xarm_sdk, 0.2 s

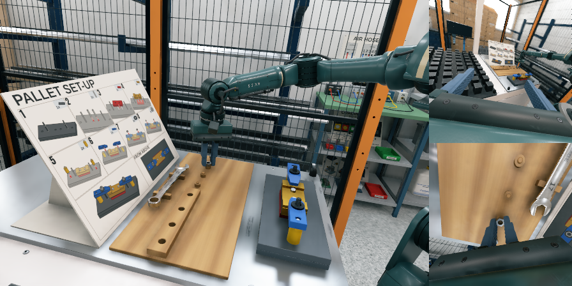R 405 -560 31, 0 0 -100, 98 -20 0, 16. L 439 278 287, 31 -95 -7, -95 -31 3, 110. Base. Camera 751 78 376, -46 -81 -37, -88 46 8
right.set_servo_cartesian([405.3, -559.7, 31.4, 179.8, 0.2, 78.4])
right.set_gripper_position(124)
left.set_servo_cartesian([438.6, 278.0, 286.7, 158.7, -85.7, -50.5])
left.set_gripper_position(850)
base.move(0.0, 0.0, 0.0)

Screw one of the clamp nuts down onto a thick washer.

right.set_servo_cartesian([402.5, -554.6, 54.7, 179.8, 0.2, 78.9])
right.set_gripper_position(71)
